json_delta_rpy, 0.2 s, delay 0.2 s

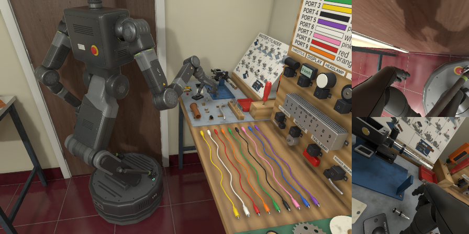R 355 -423 867, 0 1 -100, 49 -87 -1, 71, tips 15 -12 123, 15 104 124, 7 43 74, -10 40 66, -21 39 60. L -70 258 531, -11 -55 -83, 5 -84 54, 96, tips 15 12 123, 21 -106 124, 4 -106 125, -13 -107 122, -28 -104 102. Base. Camera -747 -974 1484, 69 49 -54, 58 -82 0

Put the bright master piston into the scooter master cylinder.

{"right": {"position": {"x": -8.7, "y": -4.7, "z": -8.1}, "rotation": {"roll": 3.9, "pitch": -7.1, "yaw": 0.5}, "grip": 0.54, "thumb": {"thumb_x": 0.0, "thumb_y": 8.6, "thumb_z": 0.2}, "index": {"index_x": 0.0, "index_y": -11.7, "index_z": -5.1}}}
